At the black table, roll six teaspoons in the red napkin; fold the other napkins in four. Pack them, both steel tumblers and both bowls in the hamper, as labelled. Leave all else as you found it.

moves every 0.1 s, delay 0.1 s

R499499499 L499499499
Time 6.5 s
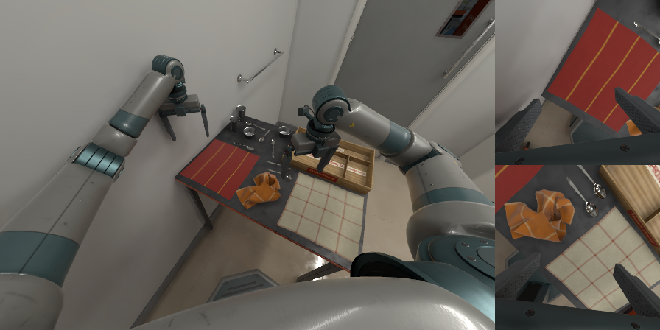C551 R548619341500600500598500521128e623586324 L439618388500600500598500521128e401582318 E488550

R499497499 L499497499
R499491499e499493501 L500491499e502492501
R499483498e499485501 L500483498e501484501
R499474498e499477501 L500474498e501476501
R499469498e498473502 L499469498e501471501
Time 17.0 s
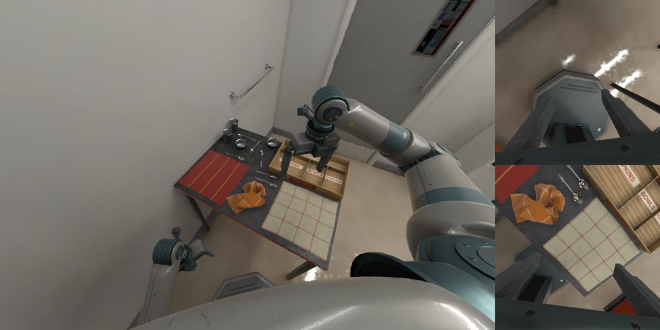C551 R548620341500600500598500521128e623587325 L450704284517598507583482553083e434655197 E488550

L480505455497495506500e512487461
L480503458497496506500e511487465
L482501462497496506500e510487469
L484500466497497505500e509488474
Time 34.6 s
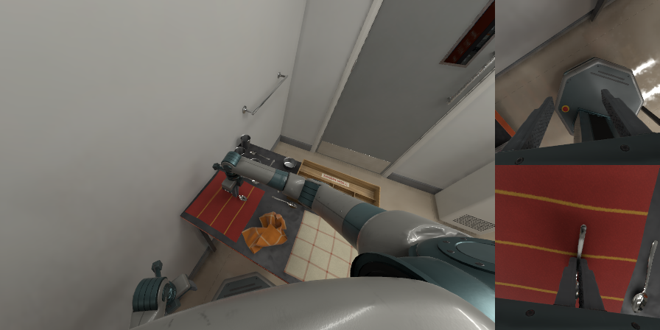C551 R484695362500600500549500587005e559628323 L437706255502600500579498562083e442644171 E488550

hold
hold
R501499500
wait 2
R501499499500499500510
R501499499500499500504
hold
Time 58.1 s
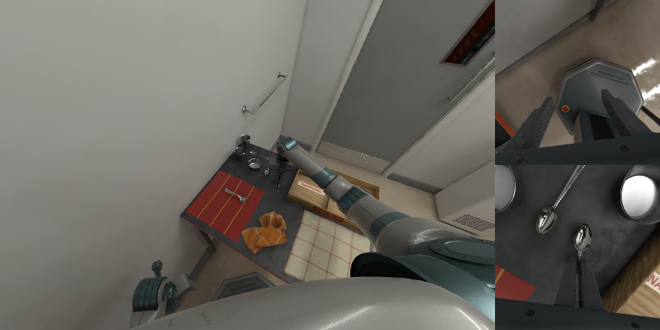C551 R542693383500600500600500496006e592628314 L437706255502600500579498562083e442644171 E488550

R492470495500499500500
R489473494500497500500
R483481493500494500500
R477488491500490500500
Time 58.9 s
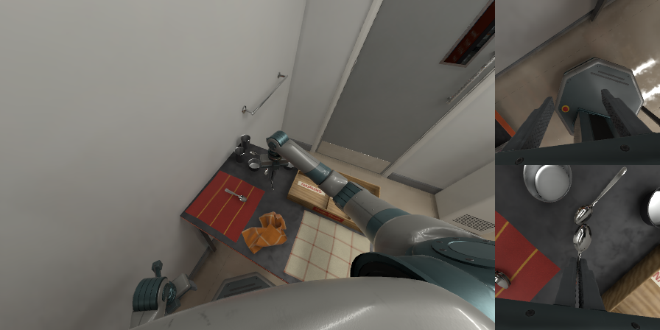C551 R529682378500600500599500514006e589626318 L437706255502600500579498562083e442644171 E488550

R453500485500479500500
R453500485500478500500
R453499485500478500500
R453499485500478501500
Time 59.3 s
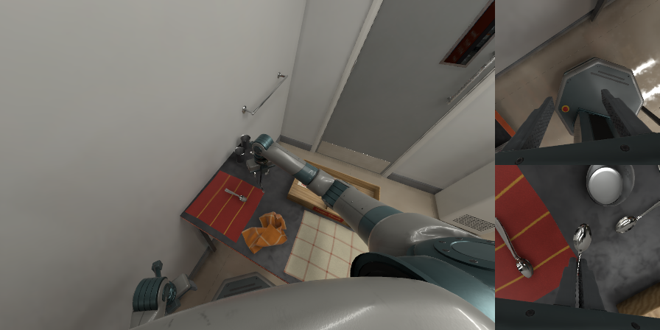C551 R513682373501600500592499538006e580627321 L437706255502600500579498562083e442644171 E488550

R453500485500478501500
R453500486500478501500
R453500485500479500500
R453500485500479500500
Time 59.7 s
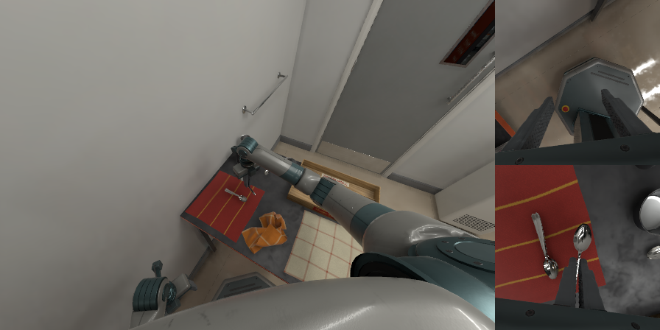C551 R497683369500600500580500561006e570626324 L437706255502600500579498562083e442644171 E488550

R454499486500479500500
R457499487500480500500
R461500487500482501500
R466500489500484501500
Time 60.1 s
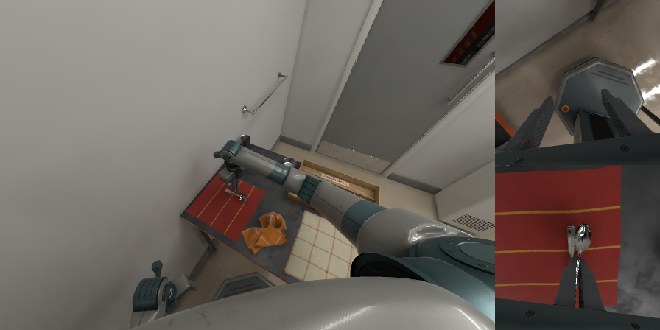C551 R482683364501600500563500578006e558625326 L437706255502600500579498562083e442644171 E488550

R473504490500487501500
R479507493501490500500
R487514495501494500500
R492519497
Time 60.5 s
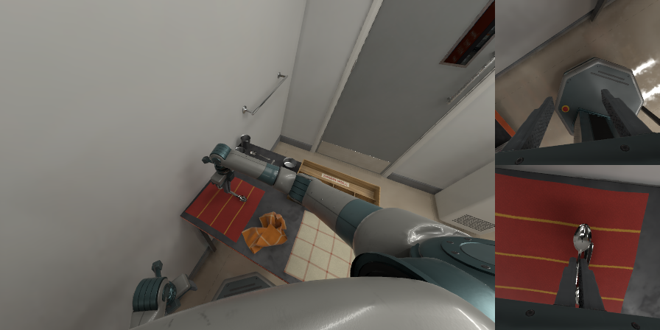C551 R473685361500600500550500586006e551624326 L437706255502600500579498562083e442644171 E488550

R497522498
R500521499500499501500
R501517499
R501512499
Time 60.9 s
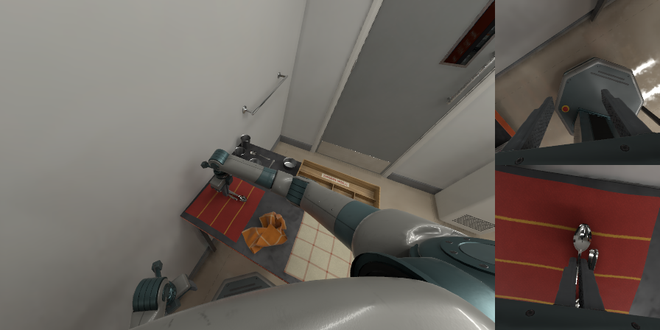C551 R472692361500600500549500587006e548626325 L437706255502600500579498562083e442644171 E488550

R501507499500500500500
hold
hold
hold
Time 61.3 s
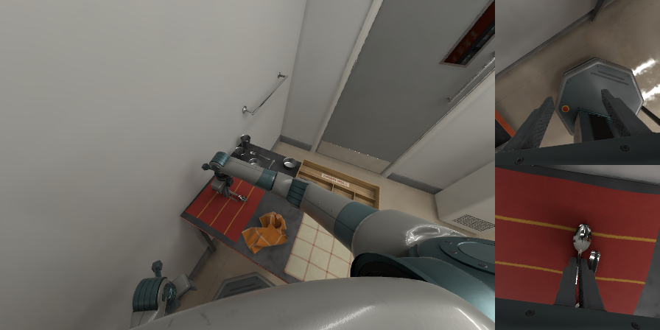C551 R472695361500600500549500587006e548627324 L437706255502600500579498562083e442644171 E488550

R500499499500500500510
R500499499500500500503
R500499499500500500497
hold
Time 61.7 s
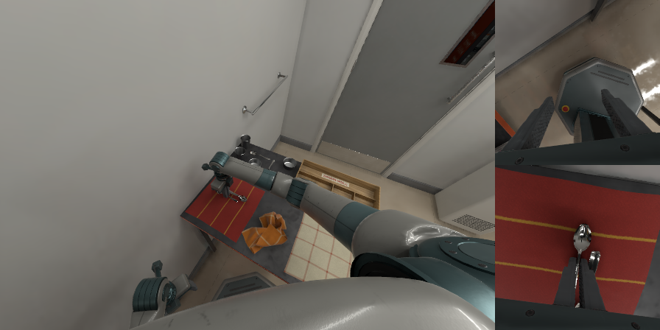C551 R472695361500600500549500587007e548627324 L437706255502600500579498562083e442644171 E488550

hold
hold
hold
hold
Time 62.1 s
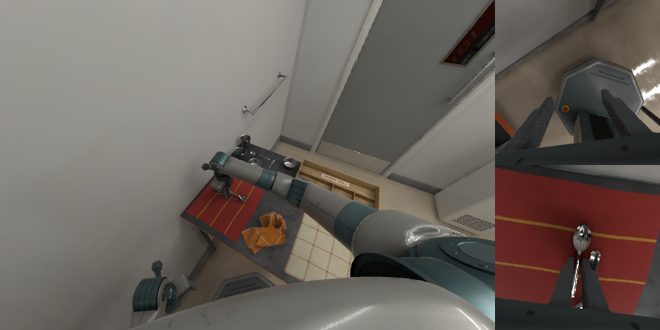C551 R472695361500600500549500587013e548627324 L437706255502600500579498562083e442644171 E488550

R501498500
R501492500
R501485500
R500476499
R501470499
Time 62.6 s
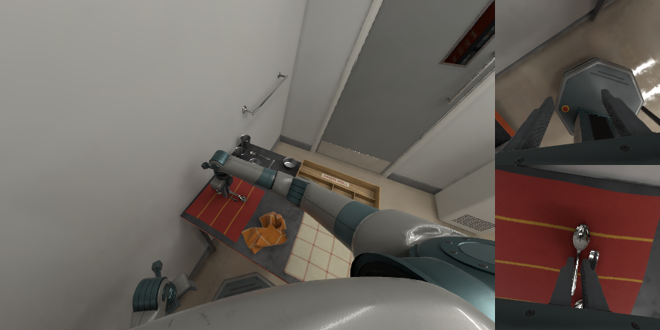C551 R472692361500600500549500587013e548626324 L437706255502600500579498562083e442644171 E488550

R502468500500499500500
R505471502500497499500
R510479505500494499500
R516486508500490500500
